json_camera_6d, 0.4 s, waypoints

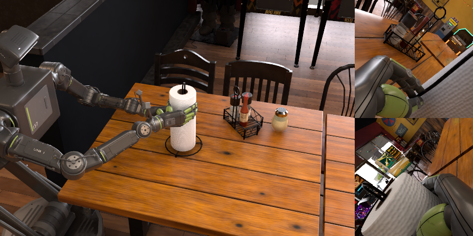R 22 -61 1784, 33 -57 75, 94 16 -29, 96, tips 16 -10 124, 20 102 124, 4 100 126, -12 101 122, -28 95 107. L -15 21 1941, 57 62 -55, -82 35 -45, 0, tips 15 -39 124, 24 -55 125, 6 -55 125, -10 -43 56, -22 -41 51. Camera 1259, -1 -80 -60
{"right": {"position": [0.022, -0.061, 1.784], "rotation": [-0.043, -0.805, -0.592, 0.945, 0.161, -0.287], "gripper": 0.096, "thumb": [0.016, -0.010, 0.124], "index": [0.020, 0.102, 0.124], "middle": [0.004, 0.100, 0.126], "ring": [-0.012, 0.101, 0.122], "little": [-0.028, 0.095, 0.107]}, "left": {"position": [-0.015, 0.021, 1.941], "rotation": [0.090, -0.706, -0.702, -0.820, 0.348, -0.454], "gripper": 0.000, "thumb": [0.015, -0.039, 0.124], "index": [0.024, -0.055, 0.125], "middle": [0.006, -0.055, 0.125], "ring": [-0.010, -0.043, 0.056], "little": [-0.022, -0.041, 0.051]}}

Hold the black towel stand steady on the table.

{"right": {"position": [0.022, -0.061, 1.784], "rotation": [-0.042, -0.805, -0.591, 0.944, 0.161, -0.286], "gripper": 0.084, "thumb": [0.013, 0.009, 0.126], "index": [0.020, 0.092, 0.127], "middle": [0.004, 0.096, 0.126], "ring": [-0.012, 0.100, 0.123], "little": [-0.027, 0.093, 0.108]}, "left": {"position": [-0.015, 0.021, 1.942], "rotation": [0.088, -0.706, -0.703, -0.820, 0.349, -0.453], "gripper": 0.000, "thumb": [0.016, -0.058, 0.117], "index": [0.021, -0.044, 0.121], "middle": [0.005, -0.046, 0.120], "ring": [-0.010, -0.043, 0.056], "little": [-0.021, -0.041, 0.051]}}
